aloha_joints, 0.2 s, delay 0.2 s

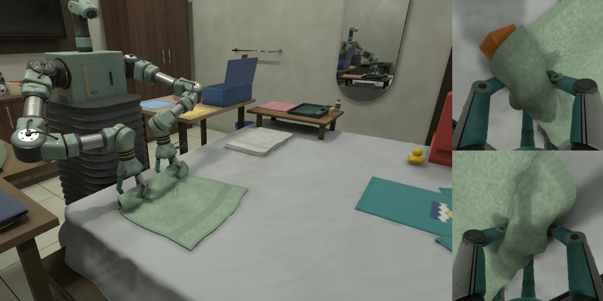R joints 54 37 -79 110 84 -103 -79, 454 -161 24, 16 0 -99, -99 -3 -16, 48, tips 0 -36 146, 25 18 146, -23 16 146. L joints 73 17 -105 101 -146 89 67, 455 33 25, 16 1 -99, 99 3 16, 45, tips 0 41 146, 22 -14 145, -21 -12 145. Torso joints 254. Base. Camera 1279 -788 597, -50 78 -37, 84 54 0
[1.280, 0.298, -1.833, 1.767, -2.553, 1.553, 1.178, 0.32, 0.000, 0.041, 0.146, 0.022, -0.014, 0.145, -0.021, -0.012, 0.145, 0.950, 0.648, -1.378, 1.913, 1.459, -1.800, -1.380, 0.34, 0.000, -0.036, 0.146, 0.025, 0.018, 0.146, -0.023, 0.016, 0.146, 0.254, 0.000, 0.000, 0.000]

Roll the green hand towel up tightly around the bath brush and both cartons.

[1.283, 0.298, -1.798, 1.705, -2.400, 1.554, 1.062, 0.20, 0.000, 0.030, 0.144, 0.016, -0.009, 0.143, -0.013, -0.008, 0.142, 0.991, 0.632, -1.386, 1.845, 1.617, -1.829, -1.414, 0.23, 0.000, -0.025, 0.143, 0.016, 0.010, 0.142, -0.013, 0.007, 0.142, 0.254, 0.000, 0.000, 0.000]
